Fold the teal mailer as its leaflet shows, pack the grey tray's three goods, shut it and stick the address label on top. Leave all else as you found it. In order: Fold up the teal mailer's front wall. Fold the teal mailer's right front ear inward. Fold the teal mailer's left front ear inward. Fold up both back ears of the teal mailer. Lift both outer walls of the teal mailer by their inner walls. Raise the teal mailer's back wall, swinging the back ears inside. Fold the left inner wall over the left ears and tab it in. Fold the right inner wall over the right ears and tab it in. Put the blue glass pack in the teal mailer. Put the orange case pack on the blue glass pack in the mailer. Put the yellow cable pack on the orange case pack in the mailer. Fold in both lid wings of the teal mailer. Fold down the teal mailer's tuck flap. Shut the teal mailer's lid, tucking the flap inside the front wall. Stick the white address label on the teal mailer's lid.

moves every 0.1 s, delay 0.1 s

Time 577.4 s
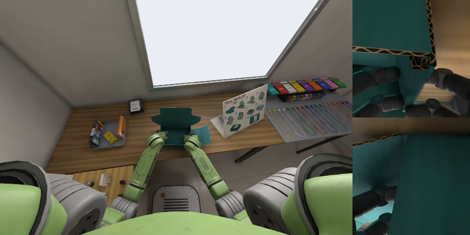C555 R527704347507580560400509500000t518491630i518505630m482508631r482493631e550632242 L472695350499578563400502495014t518511629i518481630m482485631r482502615e449642239

Li500523486
hold
hold
L499514500500503501500t501493496i500513494m500513493r500496503
Rt500511491i499486491m499484491r499520483 L501504504504506499500t500501500i500501500m500501500r500499500
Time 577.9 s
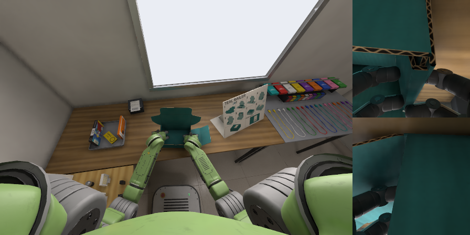C555 R528704347507580560400509500000t518491630i518505630m482508631r482493631e550632242 L472695350499578563400503496014t518511629i518481630m482485631r482502615e449642239

L501497504507505496500i500499500m500499500r500501500
L501491502509501493500t500502500i500498500m500497500
L501490499510499490500t500502500i500497500m500496500r500502500
L502493498508499489500t500503500i500498500m500496500r500503502
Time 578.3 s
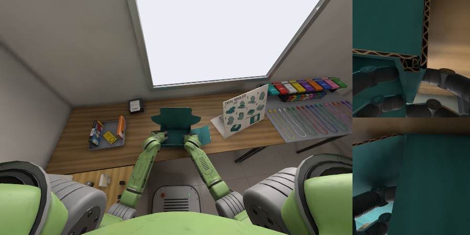C555 R528703346507580560400509500000t518490630i518505630m482508630r482493631e551632240 L473693350507572569400509501018t518513630i518479631m482485631r482502615e448642233

L502497498505499493500t500504500i500498499r500504503
Lt500503499
Lt500502499
Lt500501499
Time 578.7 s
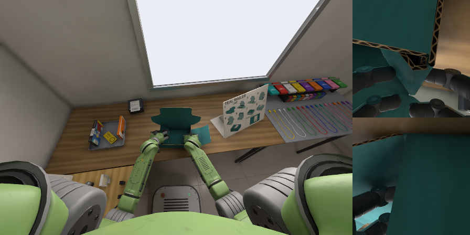C555 R528704346507580560400509500000t518490630i518505630m482508631r482493631e551632241 L473691350514566574402519501028t518519630i518475630m482481631r482506618e447642229

L500501499t500499500r500501501
Ri499486492m499484491r499520484
hold
Lt500499500
Lr500494502
Lr500496503
R500502500 Lr500503505
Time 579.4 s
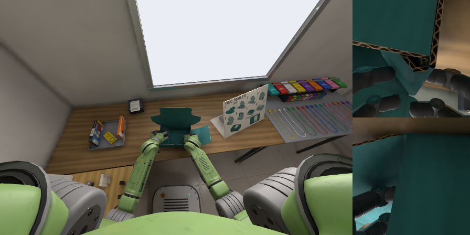C555 R527704346507580560400509500000t518490630i518505630m482508631r482493631e551632240 L473691349513566574402519501028t518519630i518475630m482481631r482505620e447642228

Rt501511492i499486492m499484491r499520484 Lr500506506
Ri499486492m499484491r499520484 Lr500506506
Ri499486492m499484491r499520484 Lr500504505
Ri499486492m499484490r499520483 Lr500504505
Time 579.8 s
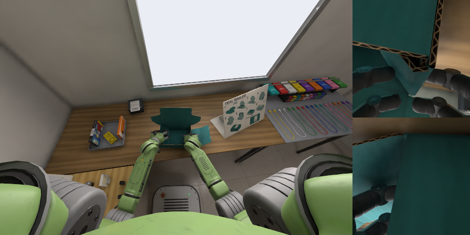C555 R528704346507580560400509500000t519491630i518505630m482508631r482493631e551632240 L473691349513566574402519501028t518518630i518475630m482481631r482510627e447642229

Ri499486492m499484490r499520483 Lr500504504
hold
hold
L499500500500499497500
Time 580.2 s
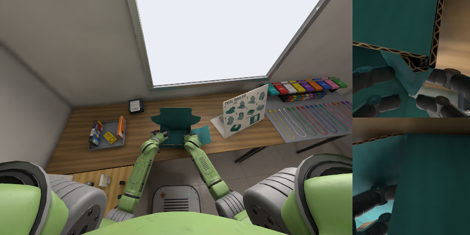C555 R528704346507580560400509500000t519491630i518505630m482508630r482493630e551632240 L473691349513566574402519501028t518519630i518475630m482481631r482513631e447642228

L498500501499496493500
L498501501498495490500
L498503502497496491500
L498505502497498492500
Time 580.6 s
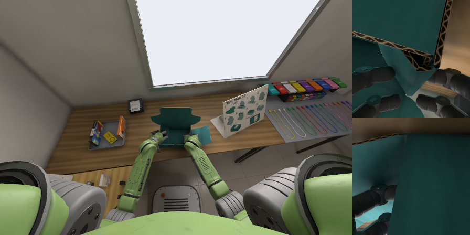C555 R528704347507580560400509500000t519491630i518505630m482508630r482493630e551632241 L473692350517566573404529496028t518519630i518475630m482481631r482514631e448642229

L499506501497500496500
L500506501497502499500
L501506501497504502500
L501506501497504502500
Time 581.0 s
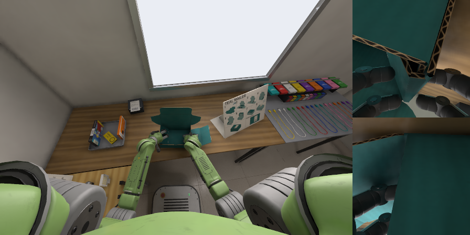C555 R528704347507580560400509500000t519491630i518505630m482508630r482493630e551632241 L473694350520568571406533495028t518519630i518475630m482481631r482514631e449642230

L501506500497503503500
L501507500496503504500
L501506501496503504500
L501506501497503504500
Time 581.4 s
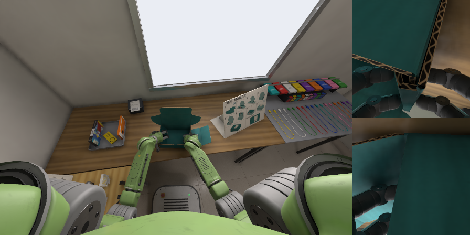C555 R528704347507580560400509500000t519491630i518505630m482508630r482493630e551632241 L473696350521572566404529498028t518519630i518475630m482481631r482514631e449642233

L501506501497503505500
L501507501497502505500
L501506501497501504500
L501506501497501504500
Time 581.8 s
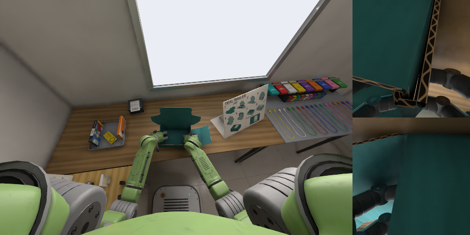C555 R528704347507580560400509500000t519491630i518505630m482508630r482493630e551632241 L473699350518576562402522501028t518518630i518475630m482480631r482514632e449643236

hold
Lr500502504
Lr500500503
Lr500499503
Lt501500500m500502499r500493495
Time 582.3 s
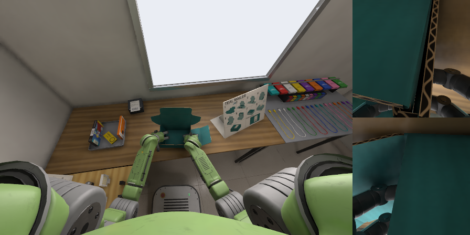C555 R528704346507580560400509500000t519491630i518505630m482508630r482493630e551632241 L473700351516578560402519501028t518518630i518475630m482480631r482516635e450643238

L499501500500500503500t501494497i500510496m500511495r500485489
L499501500500500505500t500489494i500518492m500519490r500478484
L500500500500500507500t500488493i500520490m500521488r500477484
L500500500500500507500t500488494m500521488r500476484
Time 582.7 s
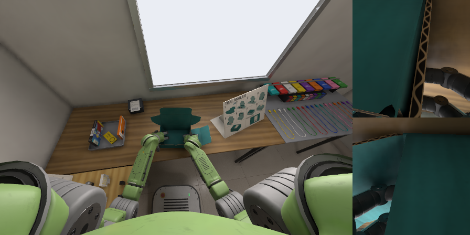C555 R528704346507580560400509500000t519490630i518505630m482508630r482493630e551632240 L473701350512579560401515501018t518515628i518481628m482484629r482512631e450643238

L500500500501500507500t500489494i500515492m500520488r500475483
L501500500501500506500t500491495i500510495m500517490r500478484
Lt500496498i500502500m500511494r500483489
L501499501500500501500t500500499i500498502m500507497r500488492
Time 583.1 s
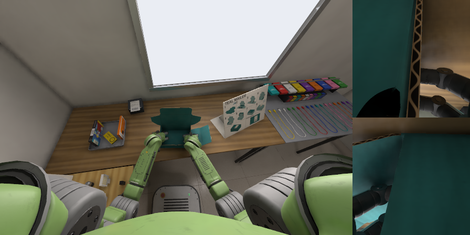C555 R528704346507580560400509500000t519490630i518505630m482508630r482493630e551632240 L472701350505580560400505501006t518510627i518488625m482488627r482509631e450643239

Lt500502500i500495503m500503499r500492495
Lt500504502i500493504m500500501r500495497
Lt500504502i500494502m500498501r500497498
Lm500499500r500496497
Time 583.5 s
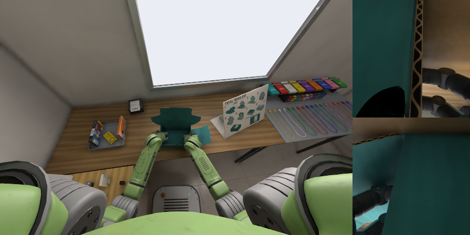C555 R528704346507580560400509500000t519491630i518505630m482508630r482493630e551632240 L472701351504580560400505501014t518513628i518483628m482487628r482509631e450643239

L501499500
Li500500499m500501500r500495497
L501502499t500498499i500503499m500504498r500492495
L501507499t500497498i500505498m500506497r500491494
L501511498t500497498i500505498m500506497r500490494
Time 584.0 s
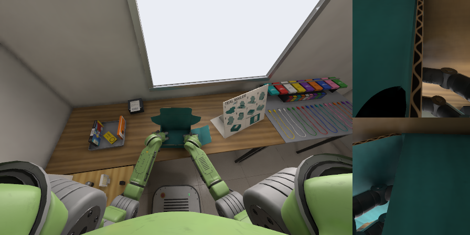C555 R528704346507580560400509500000t519490630i518505630m482508630r482493630e551632240 L472701351505580560400505501016t518514628i518482628m482487628r482509630e450643239

L502514497
L502513497499499500500t500499500i500501500
Rt499510493i500487493m500483489r500520484 Lt500500501m500504499r500491496
L501508498t500501501i500499501
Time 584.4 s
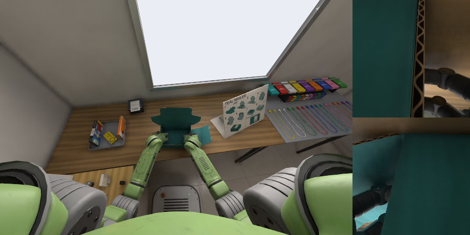C555 R528704347507580560400509500000t519490630i518505630m482508630r482493630e551632241 L472704351504579561400506500010t518512627i518486626m482487627r482509629e450643239

Li500498501m500503500r500492497
L501507498500500501500t500502500i500497501m500501500r500494497
Rt500506496i500492496m500490495r500512492 L501506498t500502503i500498504m500499504r500505502
R500501500t500501500i500499500m500499500r500502500 L500504499t500501503i500502504r500506502
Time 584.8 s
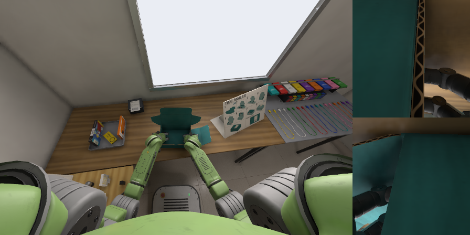C555 R528704347507580560400509500000t518490630i518505630m482508630r482493630e551632241 L472704351505580560400506500014t518513628i518484627m482487628r482509629e450643240

Rt500499500i500501500m500501500r500499500 L500503500501500500500i500503502m500499503r500507502
Rt500498500i500502500m500502500r500498500 Lr500503501
Rt500498499i500502500m500502500r500498500 Lr500501500
R500500500500500500500t500497500i500503500m500503500r500497500 L500500500500500500500r500499500
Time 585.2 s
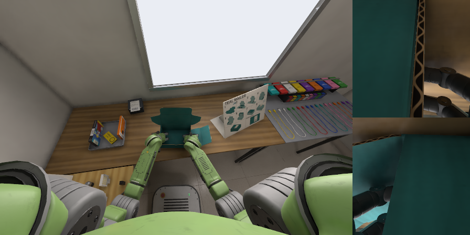C555 R528704346507580559400510499002t518489631i518507631m482509630r482491631e551632241 L472704350505580559400506500013t518514631i518486630m482485631r482515631e450643240

Rt500491500i500511500m500508500r500492500 Lm500501499
Rt500484501i500515500m500513500r500487500
Rt500478500i500518500m500516500r500483500
Rt500479500i500515500m500514500r500486500
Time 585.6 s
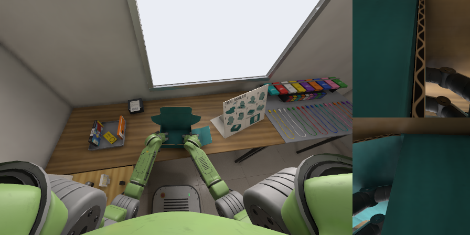C555 R528704346507580559400509499026t518477630i518518631m482519631r482481631e551632240 L472704350506581559400507500012t518514631i518486630m482486631r482514631e450643240

Rt500483500
R500499499501500500500t500490501 L500502499
R500498499t500495503 L500503499502499501500
R500488497t501501502
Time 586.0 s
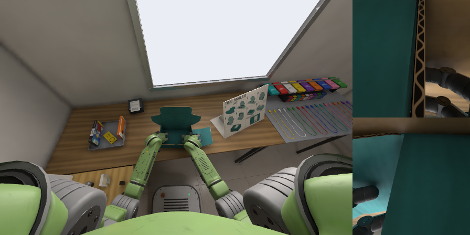C555 R528704346507580559400510500056t518458630i518530631m482530631r482470631e551632240 L472704350505581559400506500012t518514631i518486630m482486631r482514631e450643240

R500477495t501504501
R500470493t500509499 L499503498
R501468493499500500500t499510499
R504466496493500503500t499508499
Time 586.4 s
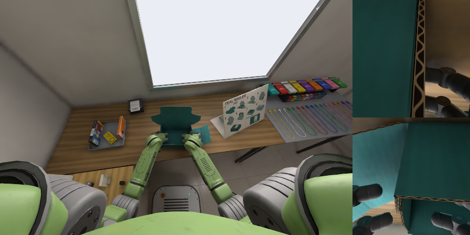C555 R528695344507580560400509499051t519464632i518531631m482531631r482470631e552630237 L472704350505580559400506500012t518514631i518486630m482486631r482514631e450643240

R508464500485500506500t500504499
R510466504479500508500
R511471506476500509500
R512475508474500509500
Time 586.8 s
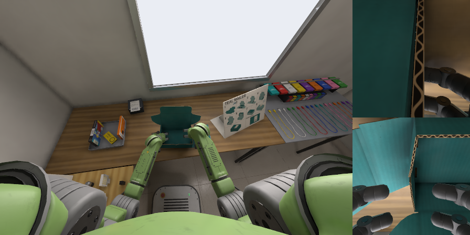C555 R530683344501589545400502498045t518469631i518531631m482531631r482470631e550624241 L472704351505580559400506500012t518514631i518486630m482486631r482514631e450643240

R512476508475500509500
R508483505483500506500
R504492502
R501499499
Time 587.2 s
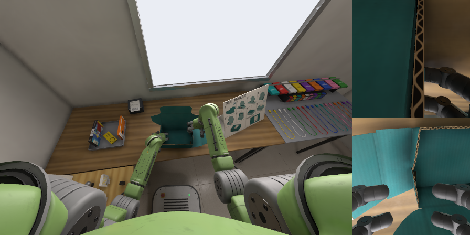C555 R534674345490598515401490499045t519469631i518531631m482531631r482470631e548617258 L472704350505580559400506500012t518514631i518486630m482486631r482514631e450643239

hold
R502500499500500501500 Lt500498500i500502500r500497500
R521503498500500506500 L496503499t500499499i500502499m500503499r500497499
R544507496499500512500 L493503499t500496497i500506497m500507496r500493496
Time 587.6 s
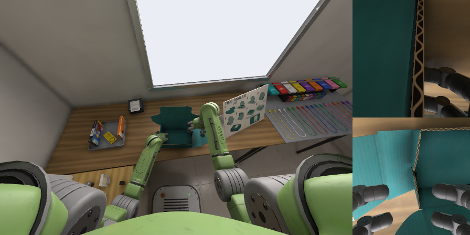C555 R535674345488598515401488499045t519469631i518531631m482531631r482470631e548617260 L472704350505580559400506500011t518513631i518486630m482486631r482513631e450643240

R558510495499500516500 L491502499t500494496i500511494m500512494r500490494
R559511494500500516500 L491502498t500492496i500513493m500513493r500488493
R556518493500500514500 L490501498t500495498i500511494m500510494r500490494
R551526493500500511500 L490501499t500496498i500509495m500509495
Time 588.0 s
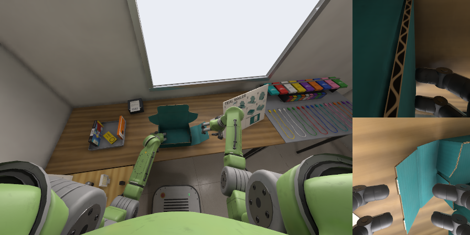C555 R557678343467593514406467499045t519469631i518531631m482531631r482470631e553618260 L469705350504580559400506500005t518510628i518489629m482489629r482511629e449643239

R538536493500500510500 L492501499t500497499i500508496m500508496r500492496
R522544494500500510500 Lt500498498i500507496m500507496r500493496
R499546496500501509500 Lt500499499i500506497m500506497r500494497
R480540498500501508500 Li500505497m500505497r500495497
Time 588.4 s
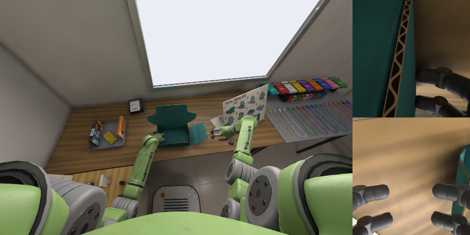C555 R570693341452587513412452499045t519469631i518531631m482531631r482470631e562622266 L466705350504580560400506499005t518510628i518489629m482489629r482511629e449643238

R467519499500500508500 Lt500499500m500504498
R463496501500500508500 Li500504498
R463482503500500510500
R463480504500500513500
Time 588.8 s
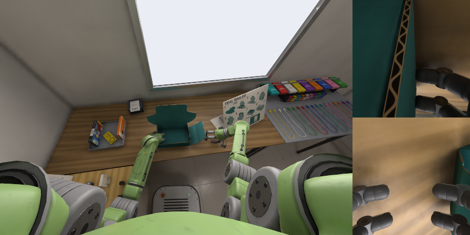C555 R557699341442580513419442500045t519469631i518531631m482531631r482470631e561625267 L466705350504580560400506499006t518510629i518488629m482489629r482511629e449643238

R464481504500500513500
R463482504500500510500
R461486504
R460489504
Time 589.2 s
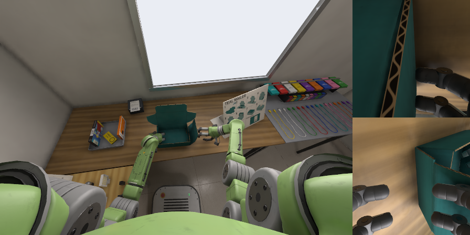C555 R542691343431571513429430500045t519469631i518530631m482531631r482470631e559624267 L466705350504580560400506499006t518510629i518488629m482489629r482511629e449643238

R459493503501500498500
R459496504501500494500
R461502504500500488500
R466507505500500484500
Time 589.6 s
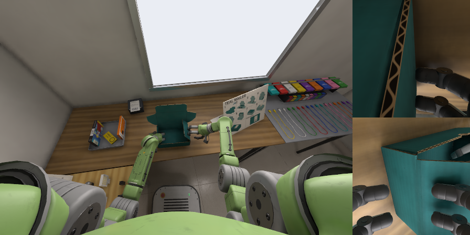C555 R526689345435575514425434499043t519469631i518528629m482531631r482470631e553624264 L466705350504580560400506499006t518510629i518488629m482489629r482512629e450643238

R478508502500501487500
R491504500501501494500i500504503
Ri500503503
hold
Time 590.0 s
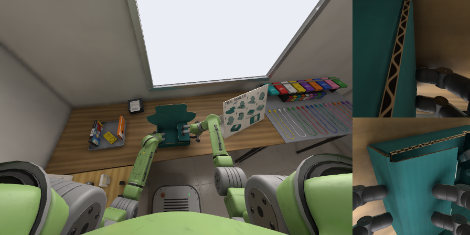C555 R519691347446583514416446500046t519468630i518530630m482531631r482470631e550623263 L466705350504580560400506499006t518510629i518488629m482489629r482512629e450643238

R500502499t500500501m500498500r500502500
R500504501502497498500i500500501m500492500r500505500
R500506504505495495500i500499500m500490500r500505500
R501509506508498491500i500499500m500495500r500505500
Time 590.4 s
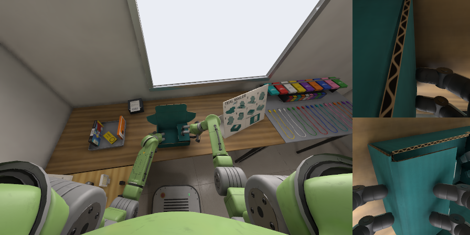C555 R519692347447584514415447496048t519468631i518532631m482526631r482473631e550623263 L466705350504580560400506499006t518510629i518488629m482489629r482512629e450643238

R501511506511503489500i500501500m500495500r500505500
R501512505513505488500m500499500r500505500
R502512505515506487500t500504499i500494498m500494498r500505498 Lm500504497
R502511505515505487500
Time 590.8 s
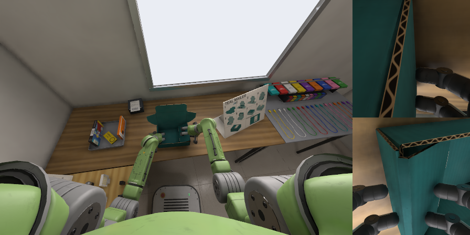C555 R520696350461588528408462492048t519468631i518532631m482523630r482478631e549626258 L467705350504580560400506500006t518510629i518488629m482489629r482512629e450643238

R501510504515505488500
R500508504515504490500
R500507503514503491500t500501500i500498500m500496499r500502499 Li500505498r500494497
R501504502509502494500t500505499i500494499m500492499r500507499 Lt500498499
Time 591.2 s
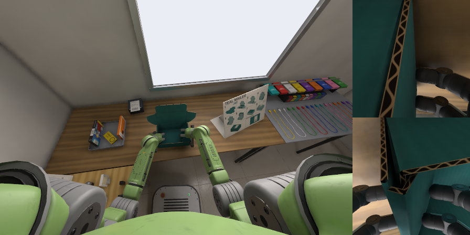C555 R520699353477584548403478491039t519472630i518527629m482519629r482480629e548629250 L467705350504580560400506499006t518510629i518488629m482489629r482512629e450643238

Rt500506498i500493498m500492498r500508498
Rt500506498i500492498m500491498r500509498 Li500505497
Rt500504499i500494499m500491497r500509497
Rt500503499i500495499m500491496r500509497 Lm500504498
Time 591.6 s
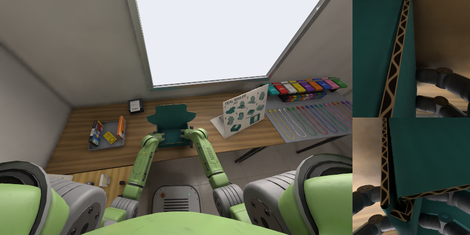C555 R520700353481583553402483492025t519478628i518519628m482515629r482483629e549630247 L466705350504580560400506499006t518510629i518489629m482489629r482512629e450643238

Rt500502499m500492496r500509496
Rt500502499i500497499m500492496r500509496
Ri500497499r500510496
Ri500499499r500509496
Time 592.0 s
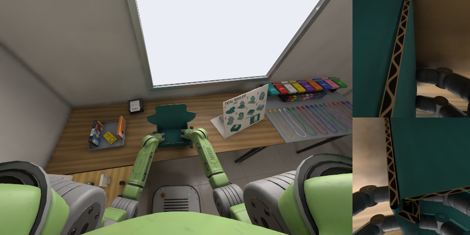C555 R521700353481583553402483492019t519481628i518515627m482511629r482485628e548630247 L466705350504580560400506499006t518510629i518489629m482489629r482512629e450643238

Rt500499501i500503501m500497498r500506498
Rt500497501i500506502m500500499r500503499
Rt500496502i500507503m500501500r500501500
Rt500496501i500506502m500502500r500500501
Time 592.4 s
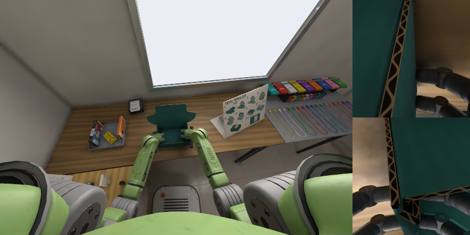C555 R521700353481583553402483492023t519479628i518518628m482512629r482485629e548630247 L466705350504580560400506499006t518510629i518489629m482489629r482512629e450643238

Rt500502502i500501503m500508502r500495502
Ri500499502m500509502r500495502
Rm500508502r500496502
R500501500502500499500t500502500i500501500m500497501r500499501
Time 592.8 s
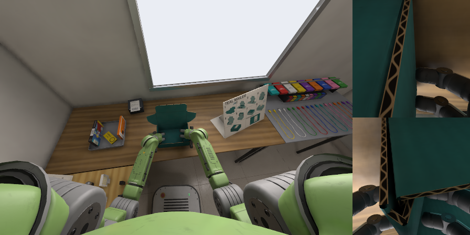C555 R520700353481583553402483492026t519479631i518521631m482520631r482480631e549630247 L467705350504580560400506499006t518510629i518489629m482489629r482512629e450643238

R501502501505500497500m500495500r500501500
R503503502506501494500t500501500
R503502502505501493500m500494499
R503501501504500494500t500501499i500497499m500497498r500504498
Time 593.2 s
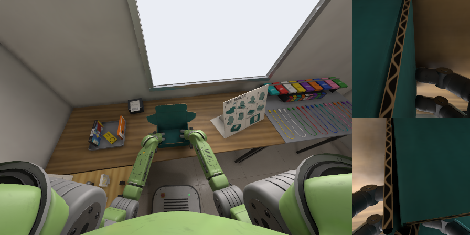C555 R521700354486580558401489492027t519480631i518523631m482518631r482480631e549631246 L467705350504580560400506499006t518510629i518489629m482489629r482512629e450643238

R502501500502500495500t500507497i500488495m500488494r500512494 Li500505498
R502501500t500512493i500481490m500481488r500519489
Rt500512493i500480489m500480487r500518489 Lt500499499
Rt500510495i500486493m500482489r500517491
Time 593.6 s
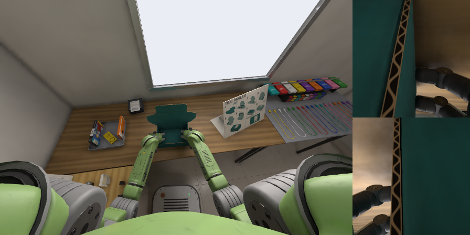C555 R522701354491580560401495491010t519487628i518513626m482511628r482488627e549631246 L467705350504580560400506500006t518510629i518488630m482489629r482511629e450643238

Rt500509497i500489496r500516493
Ri500489495
R499500499i500490495m500483489r500514492
R499505500t500506496i500492495m500486490r500512493
R499509500t500504498i500495497m500488493r500509495
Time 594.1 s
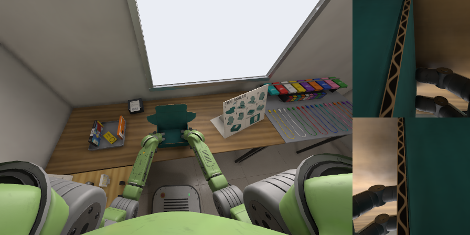C555 R522701355491580560401495491005t519489628i518510627m482510629r482489628e549631246 L467705350504580560400506500006t518510629i518489629m482489629r482511629e450643238

R499514499t500503499i500497498m500490494r500507497
R499517499t500503499 L500501499501500500500i500505497
Ri500498500r500508497
Ri500498500r500509496
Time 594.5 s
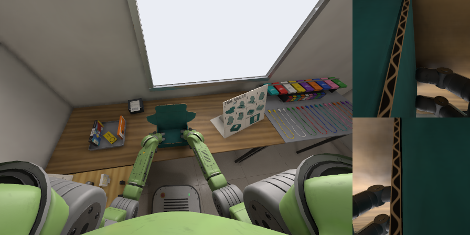C555 R522702356490579561401495491006t519488628i518509626m482510628r482489627e548632248 L466705351504580560400506499006t518510629i518489630m482489629r482512630e450643239

Rt500505498i500496499m500490495
Lr500493496
R500511498
R500513498
R500515498
R500517498
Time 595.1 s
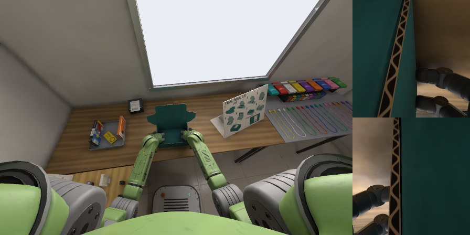C555 R522703356490579560401495491006t519488628i518509626m482510628r482489627e548632248 L466705351504580560400506499006t518511629i518489629m482489629r482512630e450643239

R500518498
hold
hold
L501501501
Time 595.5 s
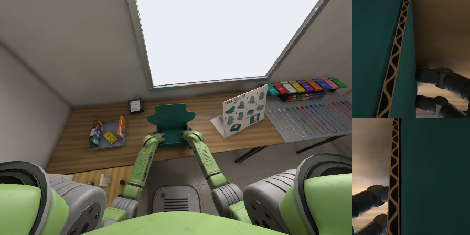C555 R522704357490579560401495490006t519488628i518509626m482510627r482488627e548632249 L466705351504580560400506499006t518511629i518489629m482489629r482512630e450643239

hold
hold
hold
hold
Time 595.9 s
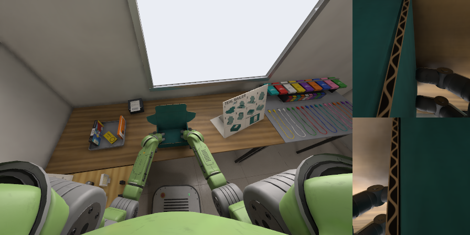C555 R522704357490580560401495491006t519487628i518509626m482510627r482488627e548632249 L466705351504580560400506499006t518511629i518489629m482490629r482512630e450643239

R500519497
R500521497
R500523497500500500500
R500525497
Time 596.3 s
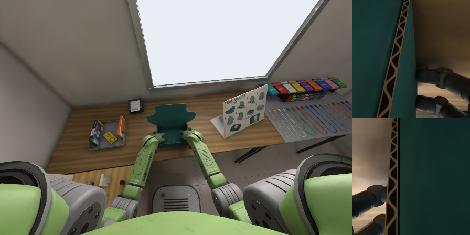C555 R522704357490580560401495491006t519487628i518509626m482510627r482488627e548632249 L466705351504580560400506499006t518511629i518489629m482490629r482512630e450643239

hold
hold
hold
hold
